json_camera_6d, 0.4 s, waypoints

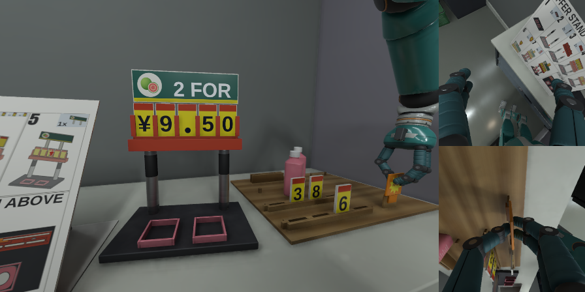R 490 90 405, -24 97 4, 27 10 -96, 0, tips 0 -8 145, 12 7 147, -12 7 146. L -428 -134 -141, -37 82 43, 44 -26 86, 126, tips 0 75 145, 12 -74 147, -12 -74 147. Base. Head -46 6. Camera 227, 0 -99 -11
{"right": {"position": [0.490, 0.090, 0.405], "rotation": [0.932, 0.219, 0.290, 0.274, 0.102, -0.956], "gripper": 0.000, "thumb": [0.000, -0.008, 0.145], "index": [0.012, 0.007, 0.147], "middle": [-0.012, 0.007, 0.146]}, "left": {"position": [-0.428, -0.134, -0.141], "rotation": [-0.821, -0.507, 0.263, 0.437, -0.259, 0.861], "gripper": 0.126, "thumb": [0.000, 0.075, 0.145], "index": [0.012, -0.074, 0.147], "middle": [-0.012, -0.074, 0.147]}, "base": [0.000, 0.000, 0.000], "head": [-0.798, 0.106]}

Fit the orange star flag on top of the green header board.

{"right": {"position": [0.490, 0.085, 0.404], "rotation": [0.932, 0.219, 0.290, 0.273, 0.102, -0.956], "gripper": 0.001, "thumb": [0.000, 0.024, 0.122], "index": [0.012, -0.020, 0.132], "middle": [-0.012, -0.018, 0.132]}, "left": {"position": [-0.428, -0.134, -0.141], "rotation": [-0.821, -0.507, 0.263, 0.437, -0.259, 0.861], "gripper": 0.126, "thumb": [0.000, 0.075, 0.145], "index": [0.012, -0.074, 0.147], "middle": [-0.012, -0.074, 0.147]}, "base": [0.000, 0.000, 0.000], "head": [-0.796, 0.106]}
